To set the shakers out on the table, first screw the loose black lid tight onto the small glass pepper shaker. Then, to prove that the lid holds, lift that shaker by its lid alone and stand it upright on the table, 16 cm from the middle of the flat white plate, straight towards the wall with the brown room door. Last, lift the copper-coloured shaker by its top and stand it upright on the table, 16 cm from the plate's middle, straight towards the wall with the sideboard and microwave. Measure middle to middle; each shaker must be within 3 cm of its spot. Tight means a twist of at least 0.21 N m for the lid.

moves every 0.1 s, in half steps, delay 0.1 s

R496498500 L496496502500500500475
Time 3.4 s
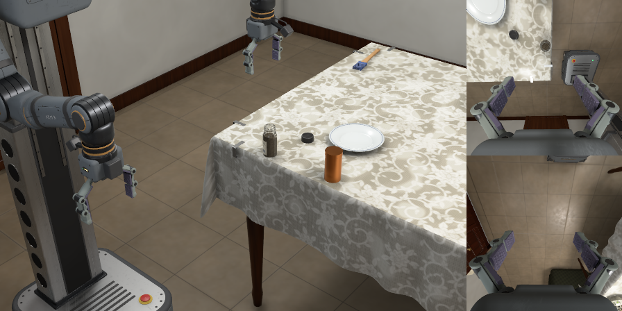C533 R423705528500600500567500574106e364665582 L511697680500600500433500426106e462613739

L500486496
L509470485500500500460
R498498500 L514456475500500498460
L516452471500500498460
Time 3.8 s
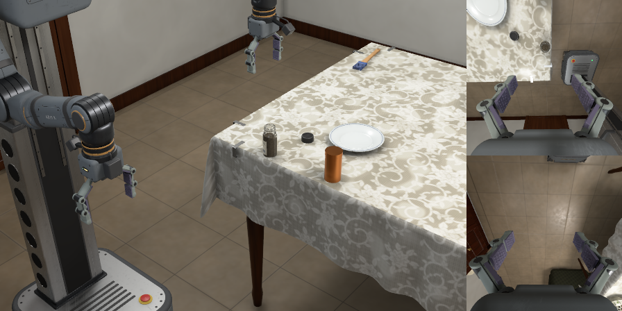C533 R423705528500600500567500574106e364665582 L512695678500600500433500426094e461616738

L512462477500500500471
L505478486500500500500
hold
L498496502
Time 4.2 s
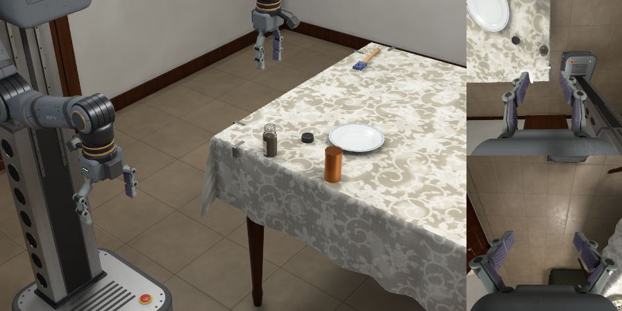C533 R424705528500600500567500574106e364665582 L515689674500600500433500426059e460625735

hold
hold
hold
hold
L492496501
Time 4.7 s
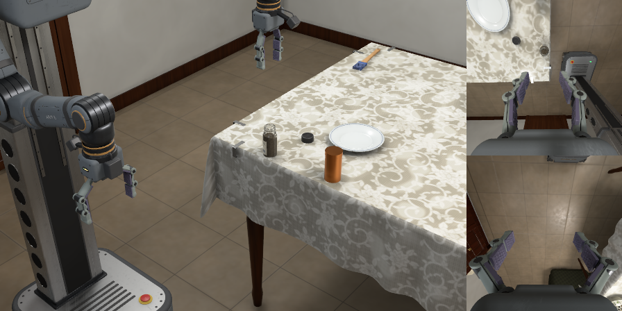C533 R423705528500600500567500574106e364665582 L515689674500600500433500426059e460625735

L492494503
hold
hold
hold
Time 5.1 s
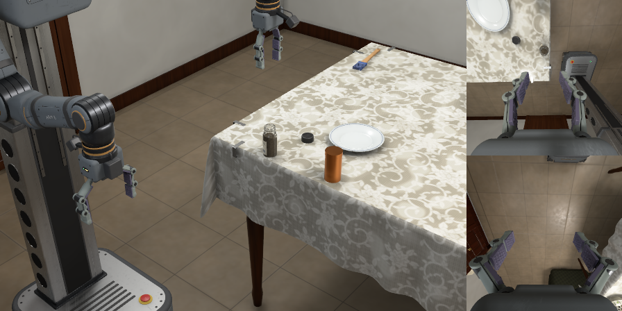C533 R423705528500600500567500574106e364665582 L514689675500600500433500426059e461623735

hold
R498502500 L496500502
R496510500e502510498 L496508502e498518498
R496522500e502524498 L496522502e498532498
R496538502e502540498 L496536502e500546498
R498550500e502548500 L496550500e498562496
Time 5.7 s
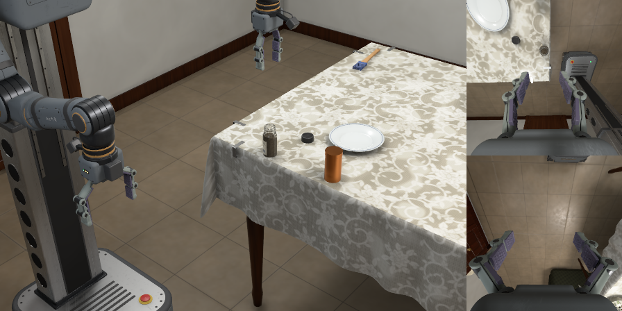C533 R423707528500600500567500574106e364666582 L514691675500600500433500426059e461625735

R498562500e500552500 L496560500e494576494
R498560500e500552500 L496560500e494572494
R496556500e500552500 L496554502e496564496
R496550500e502550498 L496548502e500558498
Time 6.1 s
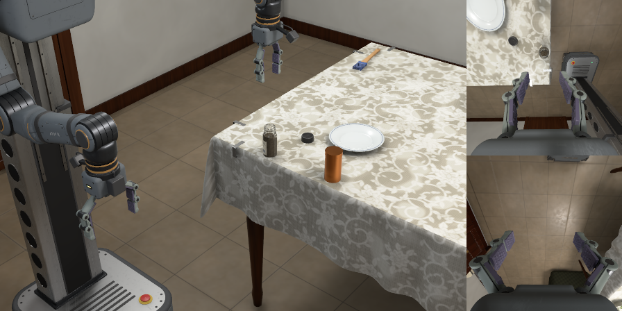C533 R423717528500600500567500574106e364675582 L514701674500600500433500426059e460636735

R496550500e502550498 L496548502e500558498
R498550500e502550498 L496548502e498560498
R498552500e502550498 L496550502e498560496
R498550500e502550498 L498548500e498558498
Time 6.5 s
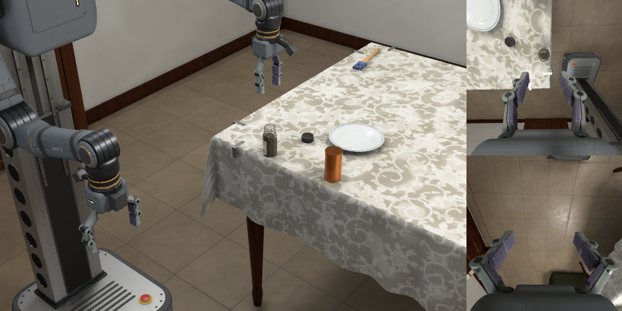C533 R423726528500600500567500574106e364684582 L514710675500600500433500426059e460645735

R498548500e502550498 L498546500e500556498
R498548502e502552498 L496546500e500556498
R498550500e502552498 L496548502e500556498
R498550500e502552498 L496550502e500558498
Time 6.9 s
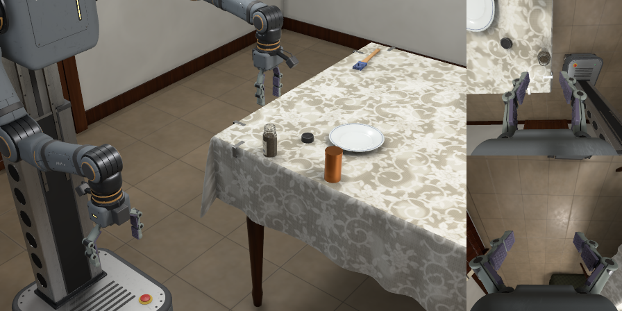C533 R423736528500600500567500574106e364695582 L514720674500600500433500426059e460656735

R496548500e502552498 L496546502e500554498
R496540500e502550498 L496538502e504544500
R496526500e502538498 L496524502e504530500
hold
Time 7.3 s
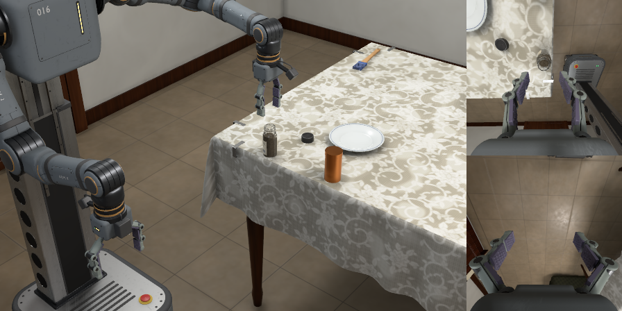C533 R423743528500600500567500574106e364702582 L514727675500600500433500426059e460662735

R498502500
L496498502
hold
hold
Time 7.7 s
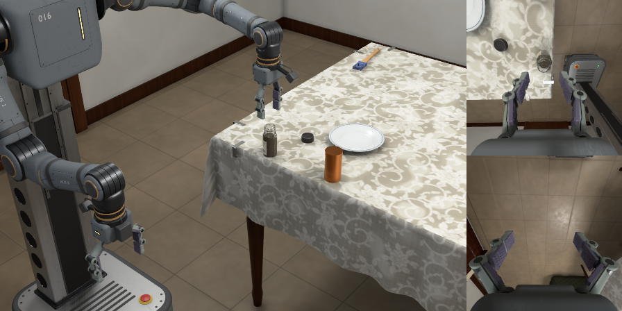C533 R423745528500600500567500574106e364705582 L514729675500600500433500426059e461663736

hold
L498520500
L500542500
L500556500
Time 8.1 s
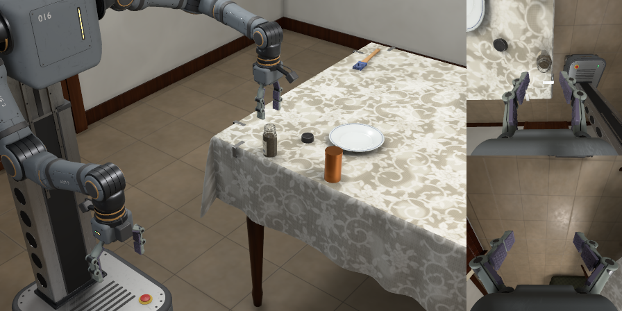C533 R423745528500600500567500574106e364705582 L514729675500600500433500426059e461664735

L498554500
L496544500
L496534498
L496520500
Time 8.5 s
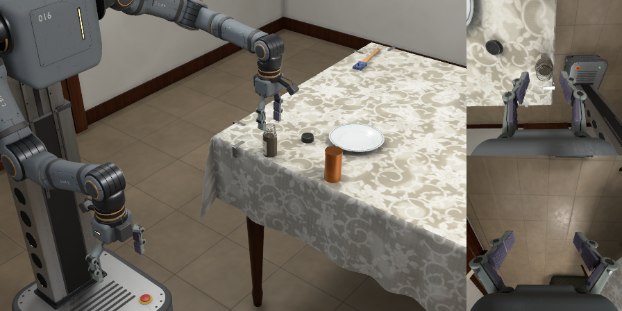C533 R423745528500600500567500574106e364705582 L515739674500600500433500426059e457676731

L496510500
hold
L498498502500500500460
L498498500500500500460
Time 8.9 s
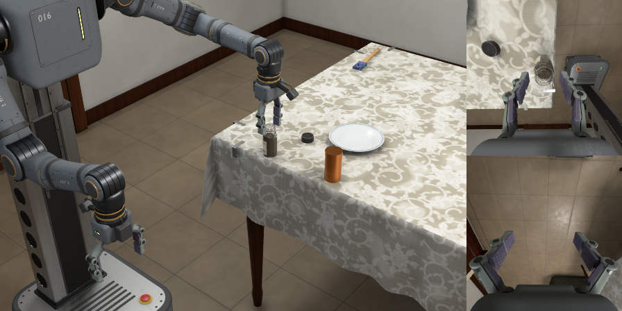C533 R423745528500600500567500574106e364705582 L515742674500600500433500426059e456679730

L498496500500500500460
L496498500500500500460
L496498502500500500460
L496498502500500500490
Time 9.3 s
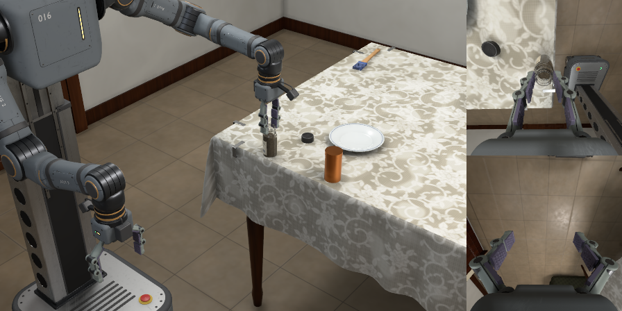C533 R423745528500600500567500574106e364705582 L515742674500600500433500426033e456679730

L496498502500500500490
L496498502500500500490
hold
hold
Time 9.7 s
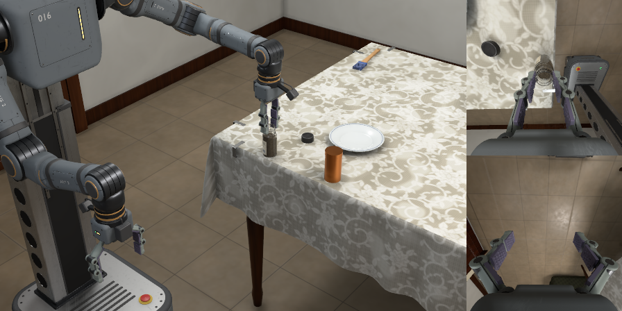C533 R423745528500600500567500574106e364705582 L515742674500600500433500426033e456678730

L498498500
hold
hold
hold
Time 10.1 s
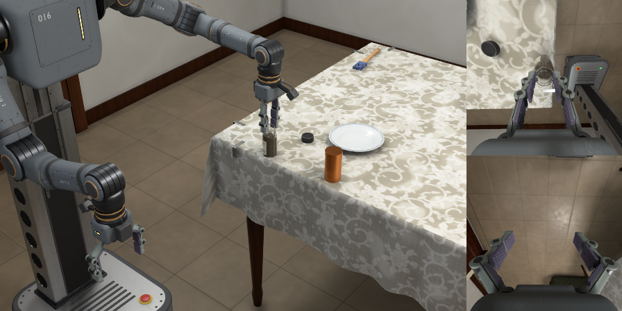C533 R423745528500600500567500574106e364705582 L515742674499600500433500426033e456679730

hold
hold
L498498500
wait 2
R517510517509504491500 L498476500500502498500
R538520533515510481496 L498456498500504498500
R555528548524516474500 L501434490500506498500
R560528554528520472494 L503428480500508500500
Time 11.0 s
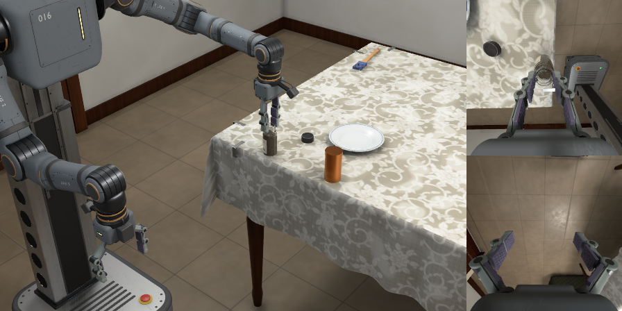C533 R426746530504600504569495573105e364705582 L515739674500600500432500426033e457677731

R560524558532522472500 L513434461500512500500
R560520558532522472500 L520446441500514500500
R556514556534522474500 L526468420500516500500
R554510554534524474495 L529484406500516498500
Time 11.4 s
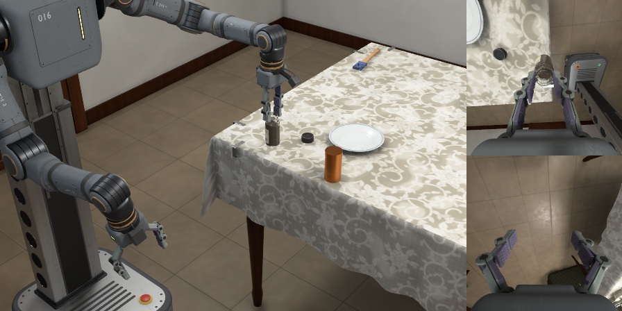C533 R437751540521596519574472561099e365705583 L517729669500600500428500431033e460678726

R551506552536526476500 L531496396500516498500
R549502552536526478497 L532500392500516498500
R547498549537526481500 L530502390500516498500
R545494547537526481500 L526502392500516498500
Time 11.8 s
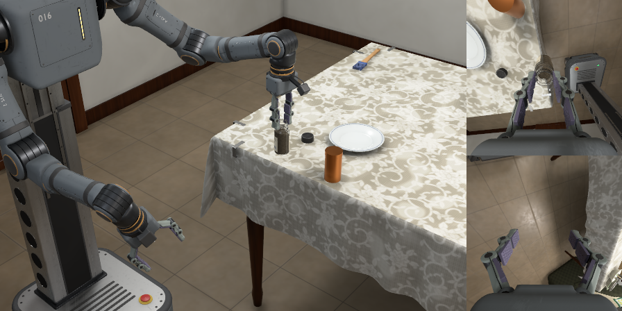C533 R447753549537587533577451542092e364705584 L523727652499600500422500438033e461692701

R543490543537526483500 L518504391500514498500
R541488539537526485496 L508504390498514498500
R538486535537526487500 L492504389498514498500
R536484533539526487500 L478502390498514498500
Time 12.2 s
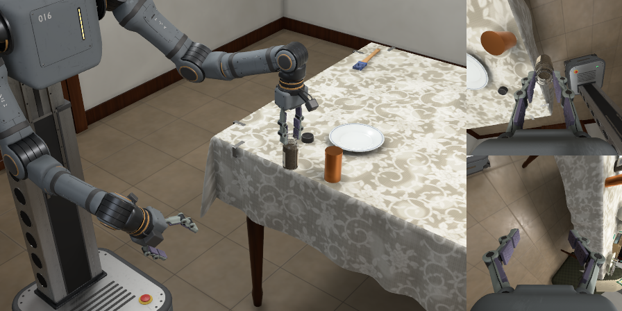C533 R455752557551574544576437518088e364706585 L527728633499600500417500445033e462692678

R532482528539526489500 L463502393500514498500
R532480526539526489495 L455502397500514498500
R531480522539524491500 L451502400500514498500
R529480520541524491500 L449502400498512500500
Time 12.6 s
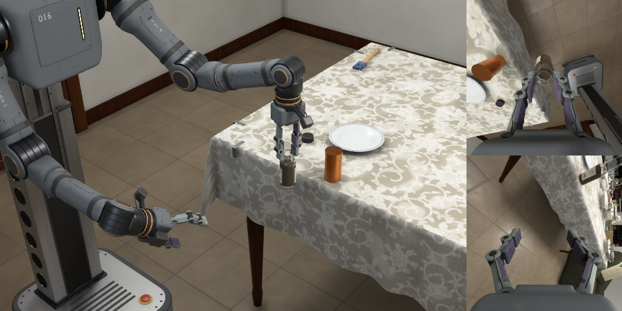C533 R461749562563559551572431491084e364706586 L523729615500600500412500452033e459691662

R527480516541524493500 L449502400498512500500
R525480514540526495496 L449502400498512500500
R523480510538524495500 L449500402500514500500
R522480508540524495500 L447498404498514500500
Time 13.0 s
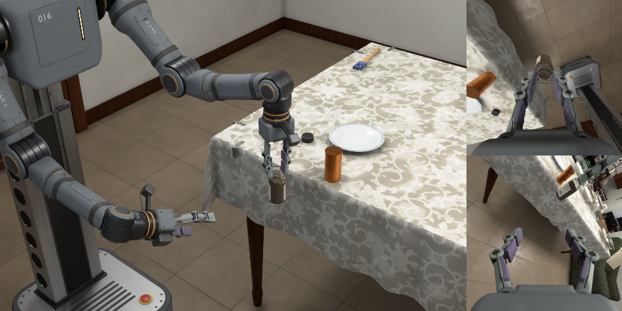C533 R466746565573544553566434464079e364706587 L514730597500600500409500459033e454688650

R520480503540524495500 L444494408498514500500
R520482501540524497496 L444490414498510498500
R518482499540524497500 L445486422500508500500
R518482497540522497500 L447484430500506500500
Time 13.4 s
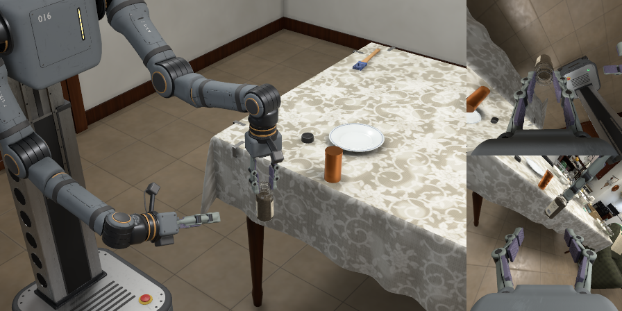C533 R470743565581529551557444440075e364707588 L506730581500600500406500466033e449683640

R514484495542522497500 L450482438498506500500
R515486493542522499500 L454482445498506500500
R513488491542522499500 L457482453498506500500
R511488489540522499500 L463484461
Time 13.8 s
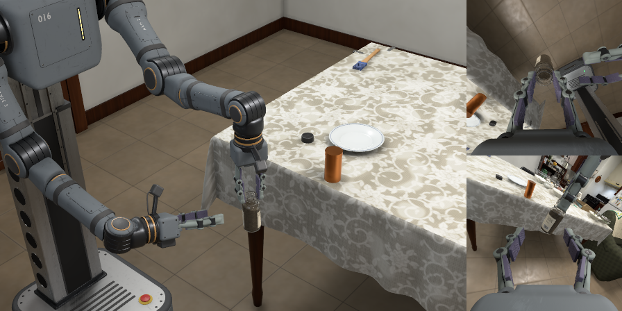C533 R474741564588516545547461421075e364707589 L497728569501600500405501470033e445678633

R509492485540522499500 L474488476500504500500
R507494484542520501500
R507496482542520501500
R505498482540520501500 L500496502
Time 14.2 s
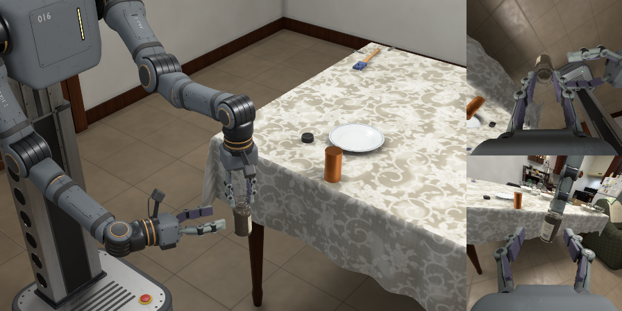C533 R476740561594505535535485408075e364707590 L492726564501600500404501472033e444675629

R503498488528514500500
hold
hold
hold
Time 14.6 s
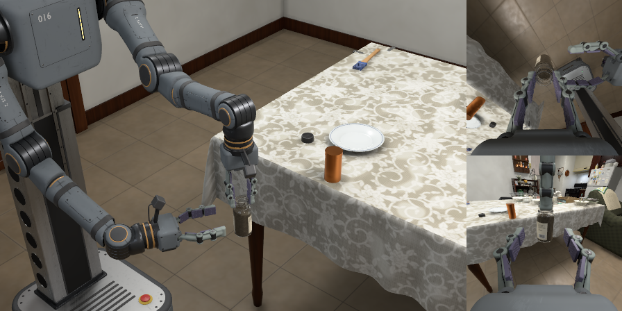C533 R477740559596500528528500404075e363707590 L492726564501600500404501472033e444675629

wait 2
R498494502 L498498504
R498494504 L498498506
R498494504
hold
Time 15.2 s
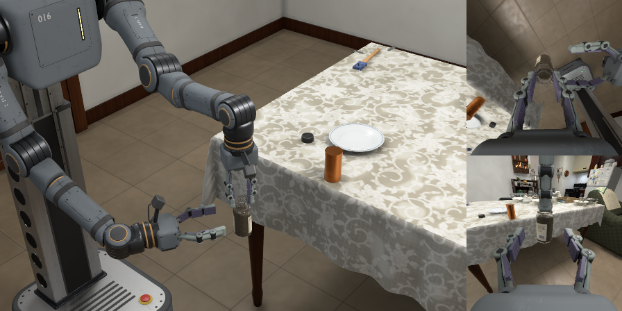C533 R477739559596500528528500404075e363708591 L492726564501600500404501472033e444675630

hold
hold
R523498510500500500495
R547498517500500500491
R563498520
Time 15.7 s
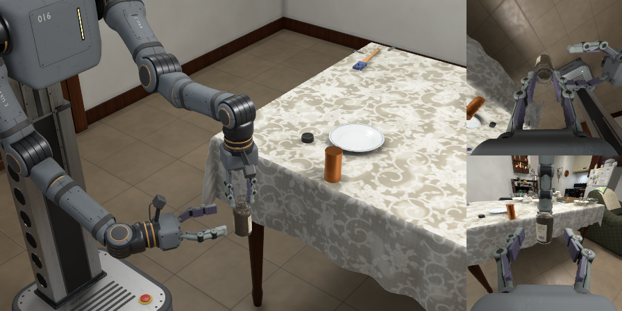C533 R478740560596500528528500404074e364707591 L492726564501600500404501472033e444675630

R561500520500500500493
R553500518
R541500515
R525498510
